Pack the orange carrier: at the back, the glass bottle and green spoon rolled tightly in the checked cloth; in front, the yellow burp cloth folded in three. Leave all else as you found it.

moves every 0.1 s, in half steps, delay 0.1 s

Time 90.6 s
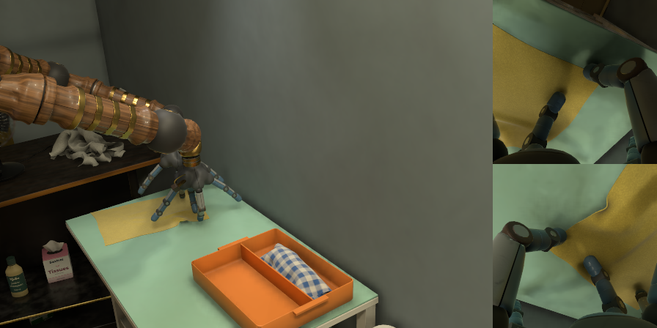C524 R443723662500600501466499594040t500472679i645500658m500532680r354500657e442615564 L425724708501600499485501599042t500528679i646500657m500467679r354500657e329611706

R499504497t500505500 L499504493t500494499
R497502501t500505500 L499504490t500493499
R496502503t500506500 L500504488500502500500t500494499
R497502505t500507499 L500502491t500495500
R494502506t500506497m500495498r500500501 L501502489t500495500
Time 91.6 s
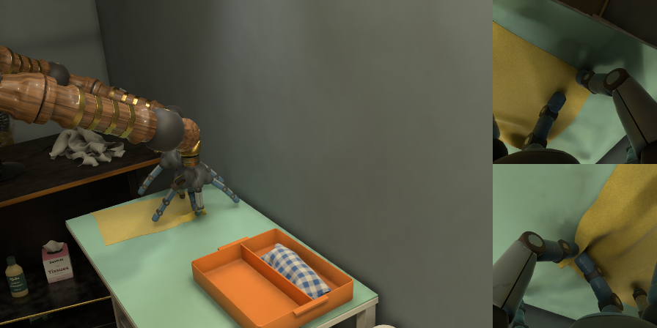C524 R443724664500600500466500594000t500494671i639500663m500513670r361500663e440615566 L425724707500600501485499599026t500514680i646500657m500468679r354500657e329611706

R498496504i492500505r508500505 L500504487t500493499
Rt500511493i492500505m500485491r508500505 L500504488t500493499
Rt500513493i492500505m500484491r508500505 Lt500493500
Ri492500505m500483491r508500504 Lt500493497i499500501m500507497r501500501
Rt500514492m500482490r508500504 Lt500486490i496500504m500521491r504500504
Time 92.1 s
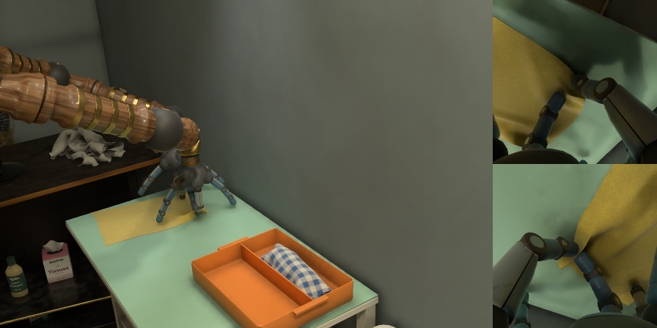C524 R443724665500600500466500594000t500494673i627500672m500512671r373500671e440615567 L426723705500600501485500599018t500506680i646500657m500468679r354500657e329611706

Rt500514491m500481488r507500504 Lt500480484i493500506m500531483r507500506
Rt500515490 Lt500483487i492500506m500527485r508500506
Rm500480487r505500503 Li492500506m500524486r508500506
Li492500506r508500506
L499496497i492500505r508500505
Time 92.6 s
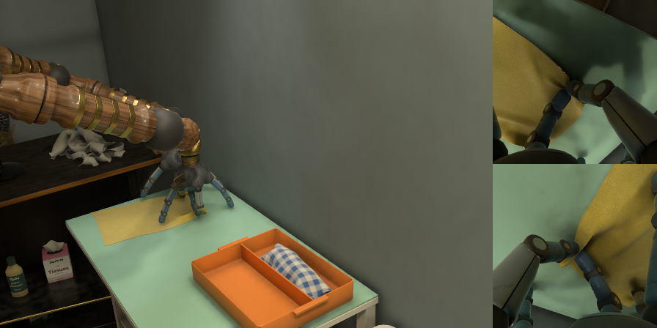C524 R443724665500600500466500594000t500495675i621500675m500513673r382500676e440615567 L426724704500600500486500599000t500497675i637500664m500479675r363500664e329612706

R499488497t500515490 L499486497i492500505r508500505
R499474497 L499472497i492500505r508500505
R499454497e515478497 L498454499i492500505r508500505
R497446496m500479486e519472499 L498444499i491500505r509500505
R499460497 L499462497i492500504r508500504
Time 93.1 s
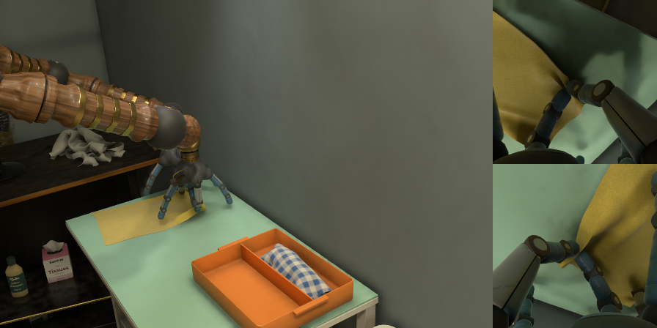C524 R442719665500600500466500594000t500495675i621500675m500513674r385500677e442612566 L426719705501600500485500599000t500497675i625500673m500479675r375500673e328609708

L500486496i494500503r506500503
hold
Li498500501r502500501
hold
hold
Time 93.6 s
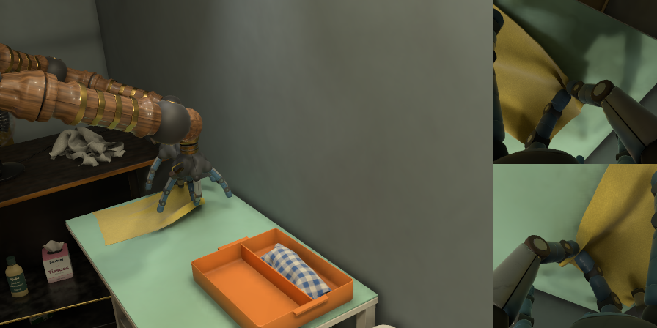C524 R443714665500600500466500594000t500495675i621500675m500513674r385500677e444610565 L426714705500600500486500599000t500497675i616500677m500479675r384500677e327607709

hold
R498498495
R500498496
R500498496
hold
hold
